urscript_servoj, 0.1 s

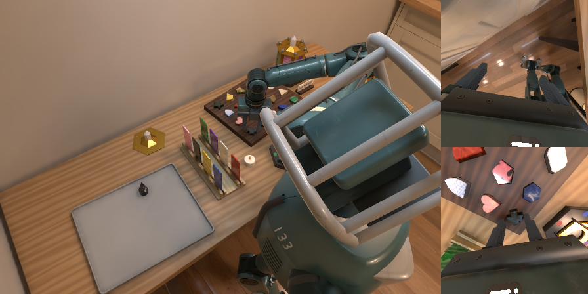R joints 82 125 -104 128 81 -71 91, 173 -497 51, 1 0 -100, -100 -5 -1, 40. L joints 5 104 9 127 110 -93 38, 311 362 233, 0 0 -100, 0 -100 0, 110. Torso joints 426. Base. Camera 208 295 922, 6 -62 -78, -99 -10 0
servoj([1.4307, 2.1871, -1.8090, 2.2303, 1.4109, -1.2372, 1.5838]) # right
rq_move(163) # right
servoj([0.0947, 1.8156, 0.1492, 2.2109, 1.9130, -1.6164, 0.6551]) # left
rq_move(0) # left
set_torso([0.426])
set_base([0.000, 0.000, 0.0000])

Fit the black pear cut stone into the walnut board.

servoj([1.4632, 2.2112, -1.6688, 2.2717, 1.4970, -1.3825, 1.5791]) # right
rq_move(172) # right
set_base([0.000, 0.000, -0.0001])
